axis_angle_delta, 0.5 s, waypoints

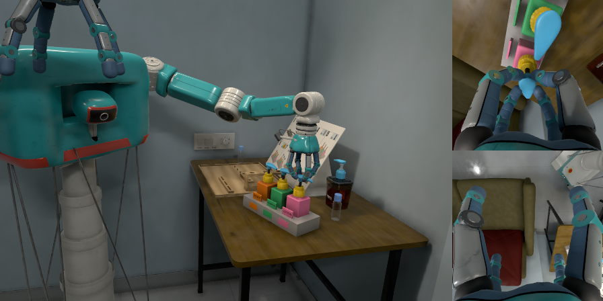R 513 -319 1215, 0 0 -100, 0 100 0, 126, tips 0 -73 123, 72 0 123, 0 72 123, -72 0 123. L 612 325 914, 0 -1 -100, -64 77 -1, 22, tips 0 16 123, 16 0 123, 0 -20 123, -20 0 123. Base. Camera 895 -562 1222, -51 82 -26, 84 53 3

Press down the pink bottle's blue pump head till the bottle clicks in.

right position: 0.0 0.0 0.0
left position: -0.3 0.1 0.2; rotation: -0.11 -0.22 -0.97 16.1; gripper: 0.7; thumb: 0.0 -1.0 -0.5; index: -1.4 0.0 -0.7; middle: 0.0 1.6 -0.8; ring: 1.6 0.0 -0.8
base: 0.0 0.0 0.0
